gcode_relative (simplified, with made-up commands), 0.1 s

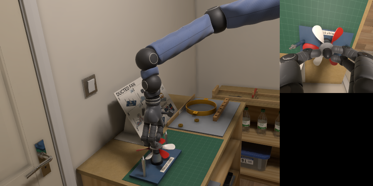R 757 -76 107, 0 5 -100, 2 100 5, 27, tips 0 -26 159, 15 24 160, -15 24 160. Base. Camera 359 820 705, 42 -84 -35, -91 -41 -10

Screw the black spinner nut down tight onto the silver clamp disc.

G91 G1 X0.3 Y0.0 Z0.0 A0.0 B0.0 C10.5 S27.2
